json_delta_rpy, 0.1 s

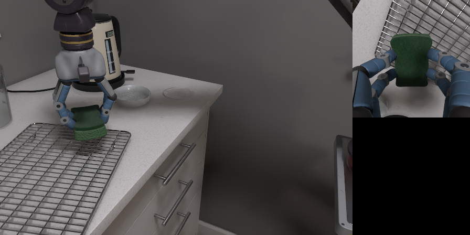R 901 261 89, 0 -1 -100, 68 73 0, 46, tips 18 -30 147, 18 32 147, -18 32 147, -18 -32 147. Camera 505 681 395, 36 -80 -49, -91 -42 3

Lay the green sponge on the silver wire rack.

{"arm": {"position": {"x": 0.9, "y": 13.8, "z": -5.2}, "grip": 0.25}}
